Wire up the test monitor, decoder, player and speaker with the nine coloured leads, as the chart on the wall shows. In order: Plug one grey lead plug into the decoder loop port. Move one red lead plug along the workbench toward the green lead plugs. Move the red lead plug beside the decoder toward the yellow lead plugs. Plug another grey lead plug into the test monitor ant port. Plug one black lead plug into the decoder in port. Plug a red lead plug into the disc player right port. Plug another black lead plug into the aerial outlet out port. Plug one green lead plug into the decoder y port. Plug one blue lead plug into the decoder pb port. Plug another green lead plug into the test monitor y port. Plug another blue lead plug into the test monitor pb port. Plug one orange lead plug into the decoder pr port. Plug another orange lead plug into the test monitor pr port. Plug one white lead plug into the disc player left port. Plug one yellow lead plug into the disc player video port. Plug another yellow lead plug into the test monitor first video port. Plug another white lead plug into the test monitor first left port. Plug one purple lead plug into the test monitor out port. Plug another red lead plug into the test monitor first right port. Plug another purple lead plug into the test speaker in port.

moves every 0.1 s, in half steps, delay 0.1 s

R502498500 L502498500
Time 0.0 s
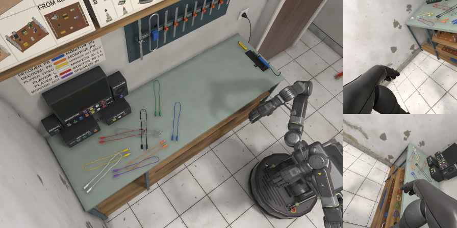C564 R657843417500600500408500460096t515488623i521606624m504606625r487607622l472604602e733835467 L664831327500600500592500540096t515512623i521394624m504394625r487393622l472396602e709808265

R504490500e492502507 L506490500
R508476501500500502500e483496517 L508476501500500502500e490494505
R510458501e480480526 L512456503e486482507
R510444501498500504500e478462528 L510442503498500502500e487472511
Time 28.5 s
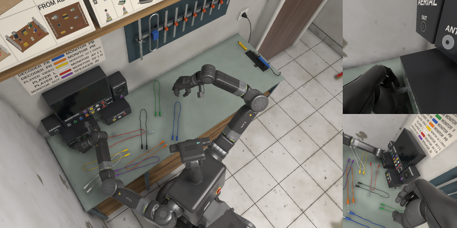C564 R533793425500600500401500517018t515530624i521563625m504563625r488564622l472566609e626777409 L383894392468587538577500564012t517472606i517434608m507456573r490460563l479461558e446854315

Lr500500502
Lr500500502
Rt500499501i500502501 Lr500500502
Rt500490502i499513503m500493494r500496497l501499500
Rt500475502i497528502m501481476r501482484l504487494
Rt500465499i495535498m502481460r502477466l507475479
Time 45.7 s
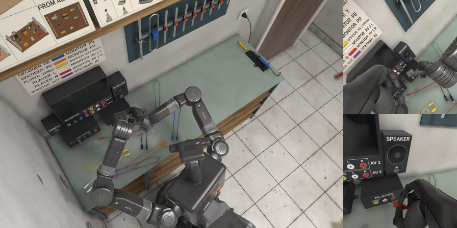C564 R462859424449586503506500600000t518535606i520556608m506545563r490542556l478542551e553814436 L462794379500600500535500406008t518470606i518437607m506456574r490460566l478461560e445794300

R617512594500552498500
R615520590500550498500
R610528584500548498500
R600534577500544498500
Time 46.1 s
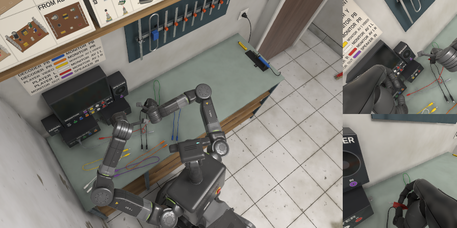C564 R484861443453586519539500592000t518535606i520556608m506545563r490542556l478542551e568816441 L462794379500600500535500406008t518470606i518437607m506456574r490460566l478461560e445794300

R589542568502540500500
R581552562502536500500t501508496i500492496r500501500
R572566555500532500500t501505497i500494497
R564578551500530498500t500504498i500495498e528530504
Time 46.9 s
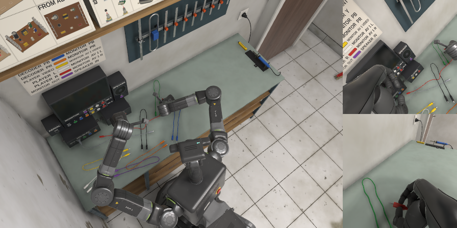C564 R514886467467587538575500566001t517535606i518556608m506545563r490543556l478542551e585828444 L462794379500600500535500406008t518470606i518437607m506456574r490460566l478461560e445794300

R521560516500510500500
R511546507502506500500
R504532500m500500501l500500501
hold
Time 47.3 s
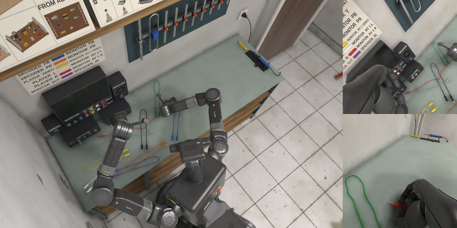C564 R520899472470587540581500559001t517535606i519556608m506545563r490543556l478542551e586834444 L462794379500600500535500406008t518470606i518437607m506456574r490460566l478461560e445794300

hold
hold
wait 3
R498496496
hold
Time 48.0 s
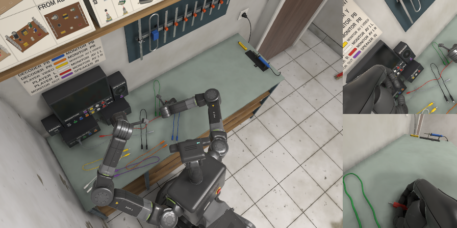C564 R520901472471586541581500559001t517535606i519556608m506545564r490543556l478542552e586835444 L462794379500600500535500406008t518470606i518437607m506456574r490460566l478461560e445794300

hold
hold
Rt500503499i501496498
Rt500501499i500499499
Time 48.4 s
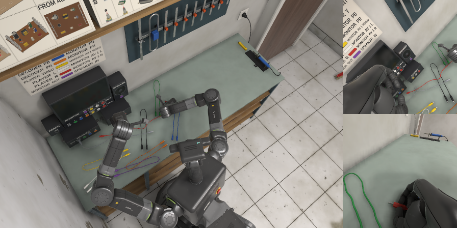C564 R519901472471587541581500559001t517535606i519556608m506545564r490543556l478542552e585835444 L462794379500600500535500406008t518470606i518437607m506456574r490460566l478461560e445794300

Rt500499500i500501500
Rt500499500i500501500
Rt500498500i500502500
Rt500497501i500502500
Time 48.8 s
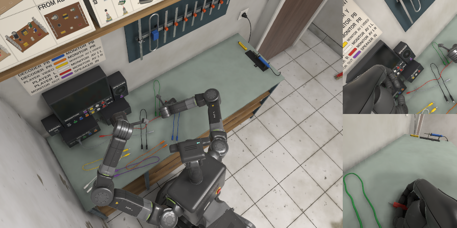C564 R519901472471586541581500559003t517533606i518558609m506545564r490543556l478542552e585835444 L462794379500600500535500406008t518470606i518437607m506456574r490460566l478461560e445794300

Rt500494500i499507499m500500502r500499501l500499501
Rt500494500i499507499m500499505r500500503l500500503
Rt500497500m500500506r500499504l500499503
Rt500501500m500500506r500499503l501498505
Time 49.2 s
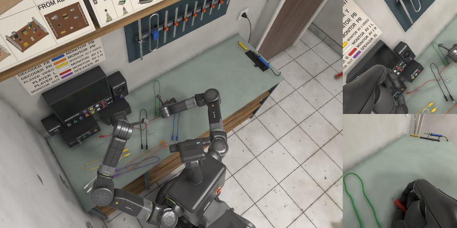C564 R519901472471586541581500559011t517528607i518564608m506544566r490543558l478541553e585835444 L462794379500600500535500406008t518470606i518437607m506456574r490460566l478461560e445794300

R502496498t500503500i500498500m500500506r500498507l501498506
R502482498t500502499l501499504
R502468496t500505498i501495498m500499500r500499502l501500500
R507458487t500501500i500499500m500500501r500500501l501500500
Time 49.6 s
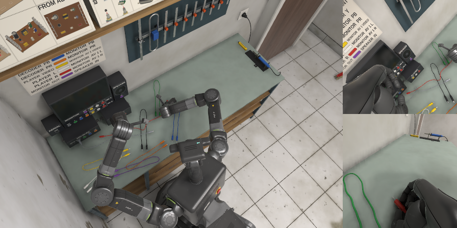C564 R520900472471587541581500559010t517529606i518564608m506544574r490541565l479539559e586834444 L462794379500600500535500406008t518470606i518437607m506456574r490460566l478461560e445794300

R514460479t500504499i500497499m500500499r500500499l500500499
R520466472t500499501i500502501m500500501r500500501l500500501
R520472472
R513484481
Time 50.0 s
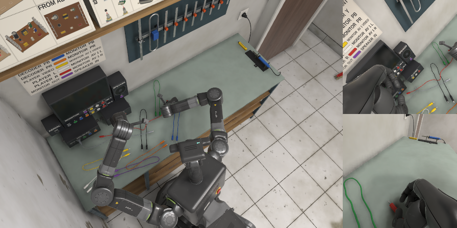C564 R522893469470586541581500559005t517532606i518562607m506543573r490540565l479539559e589832444 L462794379500600500535500406008t518470606i518437607m506456574r490460566l478461560e445794300

hold
hold
R500498498
hold
R491496491500498500500
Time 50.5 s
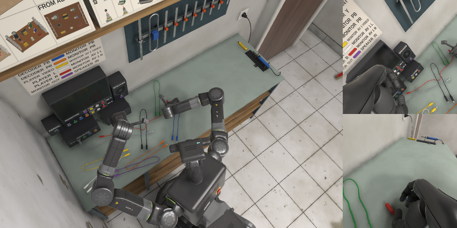C564 R523892466470586541581500559008t517531606i518564608m506543574r490540566l479539559e590831444 L462794379500600500535500406008t518470606i518437607m506456574r490460566l478461560e445794300

R473492482500492500500
R445490468500484500500e456490501
R420486454500474500500
R399484441500468500500
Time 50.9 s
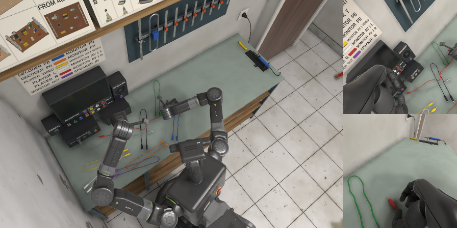C564 R519891464469587539578500563008t517531606i518564608m506543574r490540566l479539559e587831444 L462794379500600500535500406008t518470606i518437607m506456574r490460566l478461560e445794300

R387482434500464500500
R381482431500464500500
R379480431500462500500
R381480431500462502500
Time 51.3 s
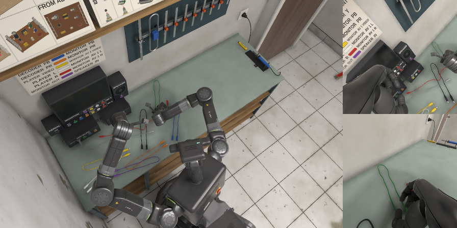C564 R497888451461587531561500579008t517531606i518564608m506543574r490540566l479539559e570829443 L462794379500600500535500406008t518470606i518437607m506456574r490460566l478461560e445794300

R379480431500462502500
R379482431500462502500
R381482433500462500500e419488464
R381482431500462500500e421488460
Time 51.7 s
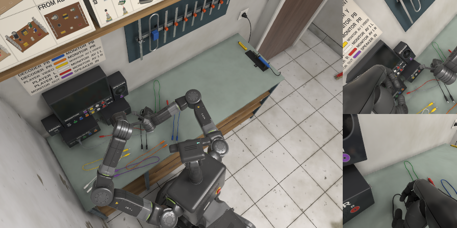C564 R473885438454587520540500592008t517531606i518564608m506543574r490540566l479539559e553828438 L462794379500600500535500406008t518470606i518437607m506456574r490460566l478461560e445794300

R379482431500462502500
R379486431500462502500
R381490433500462502500
R383496434500462500500
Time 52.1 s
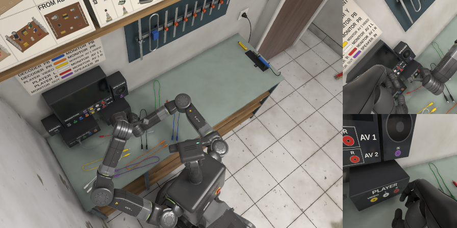C564 R449882424451587508515500599008t517531606i518564608m506543574r490540566l479539559e538827429 L462794378500600500535500406008t518470606i518437607m506456574r490460566l478461560e445794300

R391502438500464502500
R402514445500468502500
R414526452500472502500
R435536465500480502500
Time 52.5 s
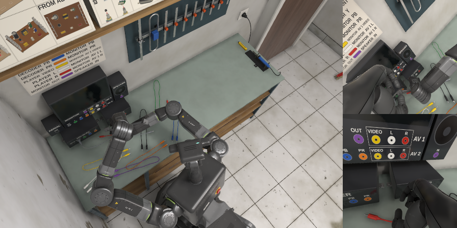C564 R427883411451587496491500600008t517531606i518564608m506543574r490540566l479539559e525829418 L462794378500600500535500406008t518470606i518437607m506456574r490460566l478461560e445794300

R462540479500488502500
R483534491500494502500
R496518498
R502504500
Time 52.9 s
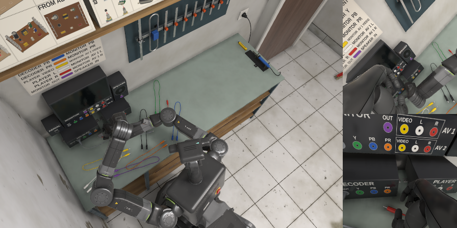C564 R417891406451587491481500598008t517531606i518564608m506543574r490540566l479539559e519834411 L462794378500600500535500406008t518470606i518437607m506456574r490460566l478461560e445794300

hold
hold
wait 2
R504498502
R504498504
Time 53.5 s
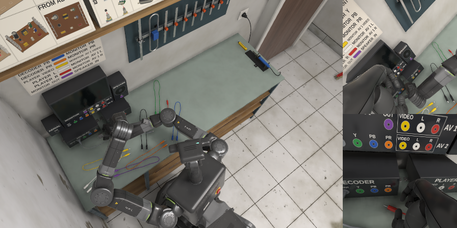C564 R417892406451587490481500598008t517531606i518564608m506543574r490540566l479539559e519835411 L462794378500600500535500406008t518470606i518437607m506456574r490460566l478461560e445794300

hold
hold
hold
R490512497500502500500
R479528493500504500500e480534467
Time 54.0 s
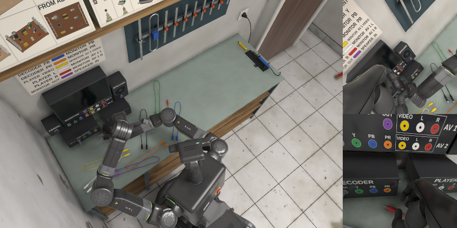C564 R417892406451587490481500598008t517531606i518564608m506543574r490540566l479539559e520835411 L462794378500600500535500406008t518470606i518437607m506456574r490460566l478461560e445794300

R477538492500504500500e479548461
R484536495500504500500e488550469
R494528498e494540478
R500524498t500503500i500498500e499532486
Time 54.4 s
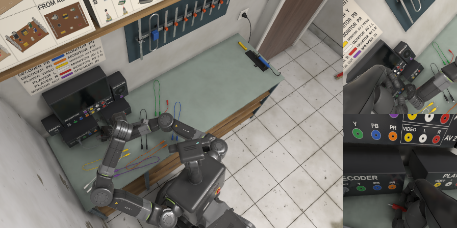C564 R413898405451587492483500599008t517531606i518564608m506543574r490540566l479539559e516842405 L461794378500600500535500406008t518470606i518437607m506456574r490460566l478461560e445794300

R502512500t500505500i500495500
hold
Ri500495500
Ri501495500
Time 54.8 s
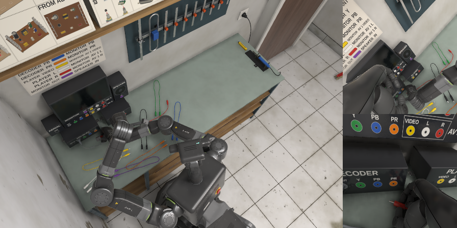C564 R413901405451587492484500599002t518534606i518560608m506543574r490540566l479539559e516846404 L462794378500600500535500406008t518470606i518437607m506456574r490460566l478461560e445794300

Rt500499499i500498499
Rt500504497i501495497m500500498r500500498l500500498
Rt501508496i502491496m500500497r500500497
R504496498t501509496i502491496m500500497l501500497
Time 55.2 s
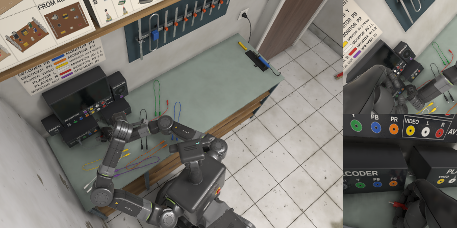C564 R413901405451587492484500599001t518534606i518558607m506543573r490540565l479539559e516846404 L462794378500600500535500406008t518470606i518437607m506456574r490460566l478461560e445794300

R506480496500496500500m500500497r500500497
R509460487500492500500t500508497i500493497m500500497r500500497l501501498
R518446475500480502500t500505498i500495498m500500497l500500498
R529446458498470500500t500504499i500496499m500500497r500500497l500500498
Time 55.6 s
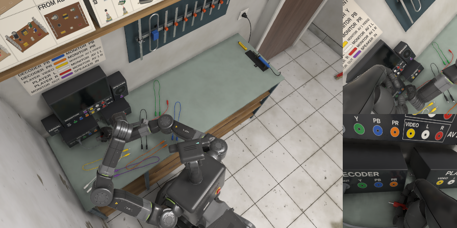C564 R413899404451587491481500598000t518535606i519556607m507543569r490540561l479540556e517844405 L461794378500600500535500406008t518470606i518437607m506456574r490460566l478461560e445794300

R536462445498460500500t501504498i501496498m500500497l500500498
R540478439500456500500t501505497i501495497m500500497r500501497l500501498
R541500437500456500500t501506497i501494496m500500497l500501498
R542510441500458500500t500507496i501493496m500501498l500501498
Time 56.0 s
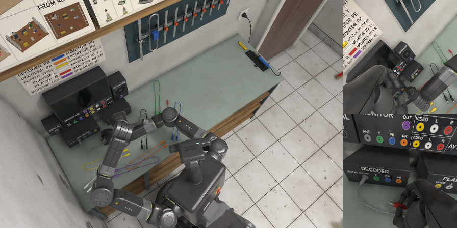C564 R420891393455587478455500589000t518535606i519557608m507543565r491541558l479540553e525840416 L462794378500600500535500406008t518470606i518437607m506456574r490460566l478461560e445794300

R533526451498466500500t501508496i502492496r499501499
R524538466498476500500t501507497i501493497m500501499l500501499
R513542481500486500500t501504498i501496498m500501499r499501499
R508536493500494500500r500501499
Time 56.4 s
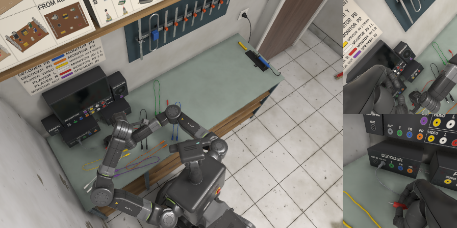C564 R426896384461586469439500579000t518535606i519556608m507544563r490542557l478541551e527842419 L462794378500600500535500406008t518470606i518437607m506456574r490460566l478461560e445794300

R504520498
Rt500504498m500500501r500501500
R502498500t500505498
hold
